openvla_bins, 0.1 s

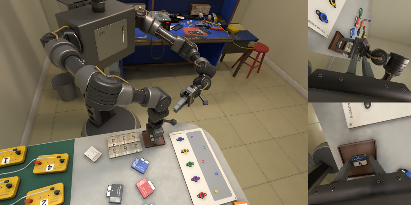R -2 181 896, -9 67 74, 28 73 -62, 56. L 112 34 848, -70 66 -28, -13 -51 -85, 16. Camera 801, 9 -67 -74

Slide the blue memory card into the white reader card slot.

128 128 128 128 128 128 131 128 128 128 128 128 128 37
